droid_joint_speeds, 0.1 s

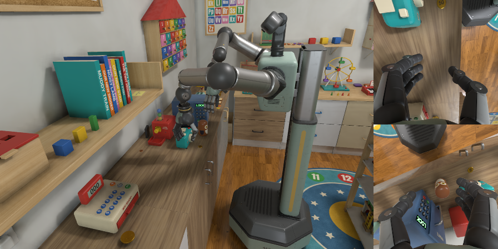R joints 122 6 -102 115 -68 24 123, 395 47 951, 1 1 -100, 21 98 2, 84, tips 0 -52 145, 23 50 147, 0 50 147, -23 50 147. L joints 130 60 -131 118 -77 13 134, 463 350 898, 0 0 -100, -99 15 0, 53, tips 0 36 145, 23 -35 147, 0 -35 147, -23 -35 147. Torso joints 644. Base. Camera 86 1299 1464, 33 -84 -43, -94 -34 -6

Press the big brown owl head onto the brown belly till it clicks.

[0.01, 0.00, 0.01, 0.01, 0.00, 0.01, 0.01, 0.33, 0.000, 0.000, 0.000, 0.000, 0.000, 0.000, 0.000, 0.000, 0.000, 0.000, 0.000, 0.000, 0.00, 0.00, 0.00, 0.00, 0.00, 0.00, 0.00, 0.58, 0.000, 0.000, 0.000, 0.000, 0.000, 0.000, 0.000, 0.000, 0.000, 0.000, 0.000, 0.000, 0.001, 0.000, 0.000, 0.00]
